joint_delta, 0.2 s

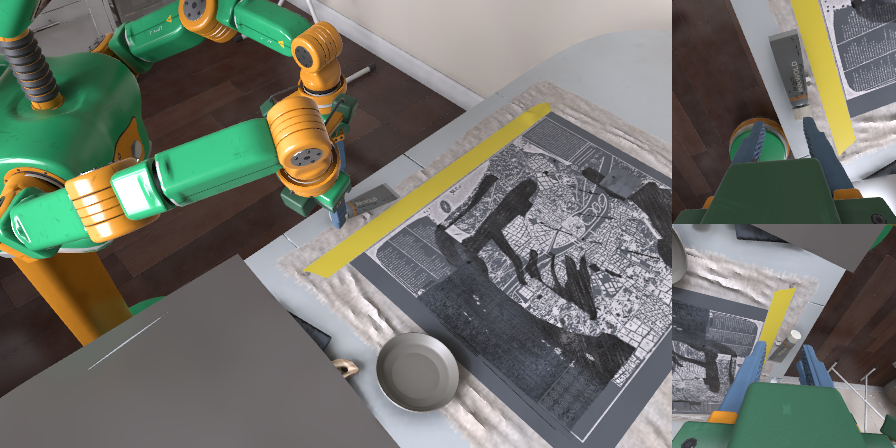R joints 129 19 -125 41 -32 95 -39, 451 -116 185, 7 37 -93, -85 50 13, 40. L joints 123 -2 -126 46 -46 86 -113, 457 50 105, 11 1 -99, 49 -87 4, 43. Torso joints 607. Camera 484 -574 725, -2 63 -78, 100 5 1

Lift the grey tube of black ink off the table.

R465479485455546469702500 L418455521403437486553500
